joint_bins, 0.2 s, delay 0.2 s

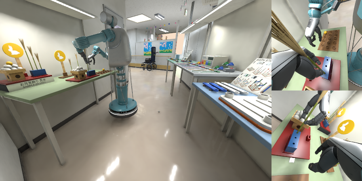R joints 44 21 -60 123 26 -86 33, 396 1 890, 0 0 -100, 77 64 0, 23, tips 15 20 124, 15 74 125, 7 43 74. L joints 68 55 -69 116 90 -69 -4, 383 162 925, -31 6 -95, -41 89 19, 16, tips 15 -31 124, 22 -63 126, 4 -61 125. Torso joints 306. Base. Camera -214 1410 1036, 0 -93 -37, -100 0 -1

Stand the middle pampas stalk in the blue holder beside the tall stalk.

128 128 128 128 128 128 128 63 128 128 128 128 128 128 128 128 128 117 133 137 115 159 135 103 64 128 128 128 128 130 128 128 130 128 128 128 128 128
